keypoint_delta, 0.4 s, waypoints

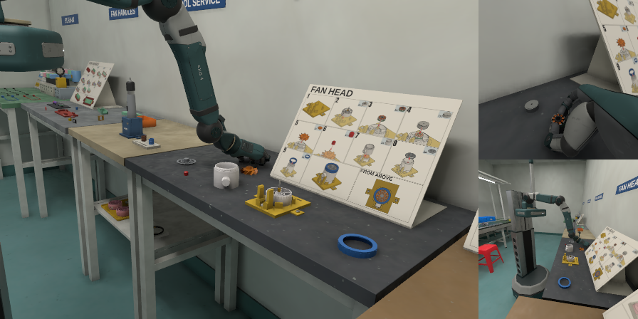R 61 345 1167, 12 70 70, 99 -1 -16, 10, tips 18 28 107, 18 64 108, 6 44 68. Base. Camera 343, 1 27 96, 100 -4 0

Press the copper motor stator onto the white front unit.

R499498500510500498489500501t500506497i501493498m500500495 B500500500
